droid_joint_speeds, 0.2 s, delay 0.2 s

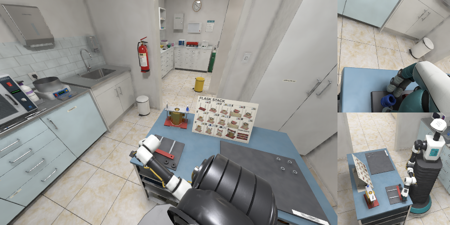R joints 0 9 108 -1 -72 18, 439 -300 888, 0 0 -100, 97 -26 0, 26, tips 15 27 124, 24 68 125, 6 67 125, -10 40 66, -22 39 60. Torso joints 442. Base. Head -51 38. Camera 46 -70 1558, 50 -61 -62, -77 -63 0

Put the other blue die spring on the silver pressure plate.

[0.00, 0.00, 0.00, 0.00, 0.00, 0.00, 0.84, 0.000, 0.000, 0.000, 0.000, -0.006, 0.000, 0.000, -0.005, 0.000, 0.000, 0.000, 0.000, 0.000, 0.000, 0.000, 0.000, 0.000, 0.000, 0.00, 0.00, 0.00]
